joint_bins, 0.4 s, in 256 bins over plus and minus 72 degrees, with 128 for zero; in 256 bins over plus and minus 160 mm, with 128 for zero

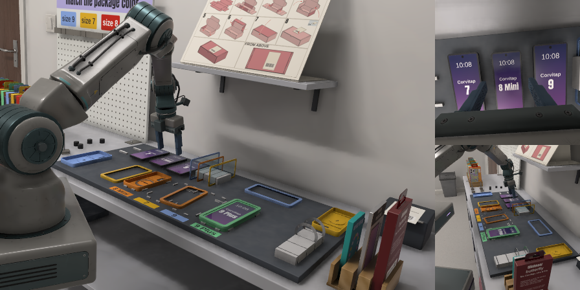R joints -24 51 33 82 -41 47 46, 534 435 833, 19 9 -98, 41 -91 0, 74. Torso joints 454. Base. Camera 16 -801 1223, 48 84 -26, 88 -47 9

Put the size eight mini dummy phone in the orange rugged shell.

127 131 126 128 127 125 129 172 128 128 128 128
